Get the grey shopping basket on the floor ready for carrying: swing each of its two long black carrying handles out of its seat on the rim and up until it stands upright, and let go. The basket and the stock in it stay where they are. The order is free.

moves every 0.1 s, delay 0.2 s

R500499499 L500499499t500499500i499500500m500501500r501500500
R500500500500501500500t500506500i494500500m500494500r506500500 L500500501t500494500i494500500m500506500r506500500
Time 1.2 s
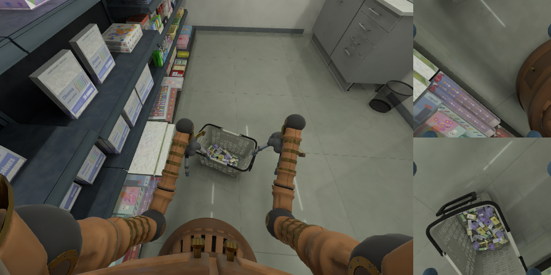C555 R596708365500600500400500507195t500390679i609500679m500609679r391500679e569670270 L475716366500600500600500493195t500610679i610500679m500390679r390500679e448673269

R499501502500502500500t500512500i489500500m500489500r511500500 L499501505501499499500t500488500i488500500m500512500r512500500
R499502505501505501500t500511500i489500500m500489500r511500500 L498501511502498498500t500489500i488500500m500512500r512500500
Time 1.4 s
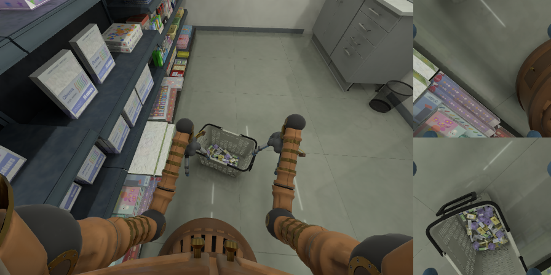C555 R596708366500600500400500507195t500392679i608500679m500608679r392500679e569670270 L475716366500600500600500493195t500607679i607500679m500393679r393500679e448673269

R499503509501508502500t500508500i489500500m500489500r511500500 L498502517502497496500t500492500i489500500m500511500r511500500
R499505513502511502500t500505500i489500500m500489500r511500500 L498503526503495495500t500495500i489500500m500511500r511500500
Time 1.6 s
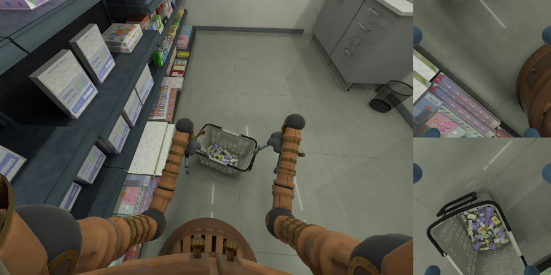C555 R596709367499600500401499511177t500402679i599500679m500599679r401500679e569670271 L475716368501600501600499495177t500598679i598500679m500402679r402500679e448673270

R499507516502514503500t500505500i489500500m500489500r511500500 L497505533504494494500t500495500i489500500m500511500r511500500
R499508519502516504500t500506500i489500500m500489500r511500500 L498506537505493493500t500494500i489500500m500511500r511500500
